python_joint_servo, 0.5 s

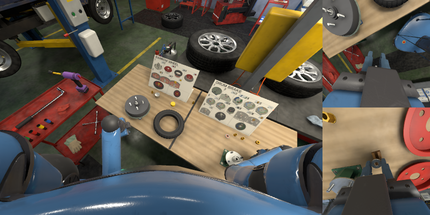R joints 69 13 79 0 -92 -39, 237 -625 50, 0 0 -100, -50 -87 0, 31. L joints 2 -16 141 1 -110 -70, 355 220 219, 26 -1 -97, -90 -36 -23, 23. Torso joints 840. Base. Camera 99 1 892, 53 2 -85, 3 -100 0
right.servo_j([1.204, 0.235, 1.370, -0.001, -1.608, -0.685])
right.gripper.move(0.031)
left.servo_j([0.031, -0.281, 2.454, 0.018, -1.914, -1.222])
left.gripper.move(0.023)
torso.move(0.840)
base.move(0.000, 0.000, 0.000)

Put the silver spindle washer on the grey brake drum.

right.servo_j([1.054, 0.107, 1.646, 0.014, -1.756, -0.614])
right.gripper.move(0.021)
